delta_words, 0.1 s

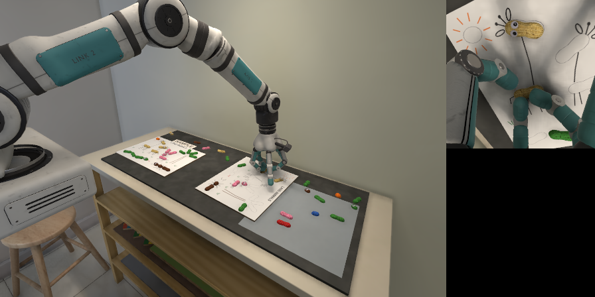R 183 428 731, 13 99 -6, -90 14 41, 20, tips 0 -18 132, 112 -37 129, 11 15 132, -10 14 132, -109 -35 133. Base. Camera 453, 1 43 90, 100 -3 0

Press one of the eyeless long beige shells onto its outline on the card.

R down 5 open 1t500500500i500500500m499500500r500500500l496499496 B500500500
